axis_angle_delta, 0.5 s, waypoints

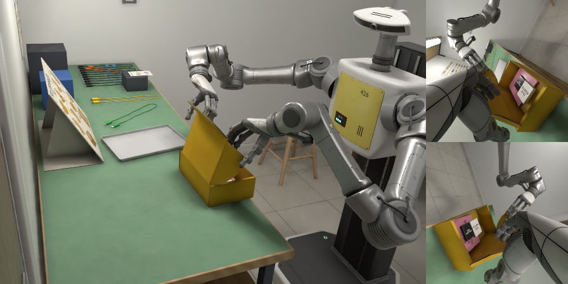R 645 -149 975, 47 27 -84, -34 94 11, 68, tips 12 9 134, 25 93 135, 6 93 135, -11 94 132. L 612 104 970, 51 -13 -85, 5 99 -12, 68, tips 12 -9 134, 25 -93 136, 7 -94 135, -11 -94 131. Base. Camera 1099 1002 1510, -37 -82 -44, -92 38 7

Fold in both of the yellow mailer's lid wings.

right position: 0.4 1.4 -0.4; rotation: 0.03 0.32 -0.95 6.1; gripper: 5.1; thumb: 0.2 0.9 0.0; index: 0.0 -1.0 0.0; middle: 0.0 -1.0 0.0; ring: 0.0 -1.0 0.0
left position: 1.0 -1.3 -0.2; rotation: 0.34 0.90 0.26 1.9; gripper: 5.1; thumb: 0.2 -0.9 0.0; index: 0.0 0.9 0.0; middle: 0.0 1.0 0.0; ring: 0.0 1.0 0.0
base: 0.0 0.0 0.0
